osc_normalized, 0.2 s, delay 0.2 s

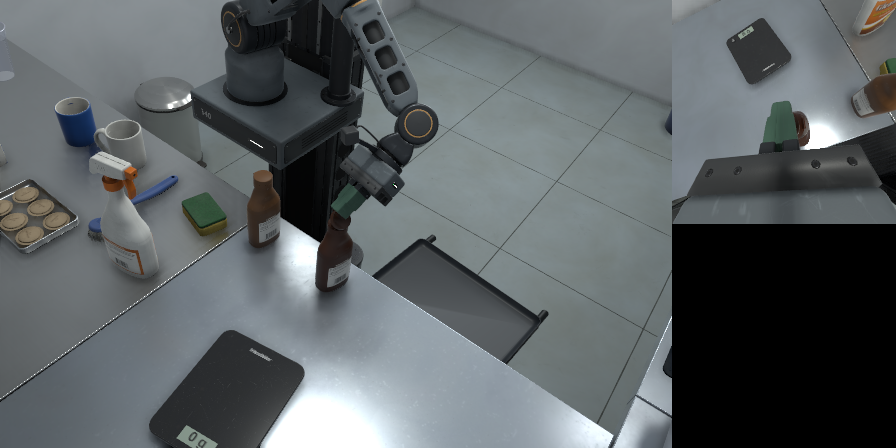R 323 476 213, 78 -17 -60, -23 -97 -2, 0. Camera 909 873 867, -59 -41 -70, -63 77 8

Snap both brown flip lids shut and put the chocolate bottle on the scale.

[-0.005, -0.006, -0.048, 0.000, 0.000, 0.000, 0.98]
